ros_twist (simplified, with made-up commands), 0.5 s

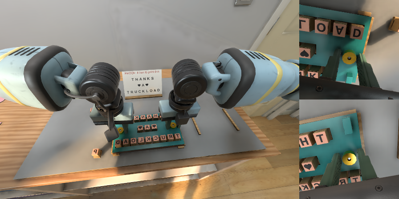R 426 -87 864, 0 0 -100, 15 -99 0, 31. L 406 105 865, -1 1 -100, -4 100 1, 31. Base. Head 0 47. Camera 220 0 1223, 68 0 -73, 0 -100 0

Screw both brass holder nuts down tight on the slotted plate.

right_twist: {linear: {x: 0.000, y: 0.000, z: 0.001}, angular: {x: 0.00, y: 0.00, z: 2.11}}
right_gripper: {position: 0.031}
left_twist: {linear: {x: -0.003, y: 0.004, z: -0.001}, angular: {x: 0.03, y: -0.01, z: 2.12}}
left_gripper: {position: 0.031}
cmd_vel: {linear: {x: 0.000, y: 0.000}, angular: {z: 0.000}}
head: {pan: 0.00, tilt: 0.00}
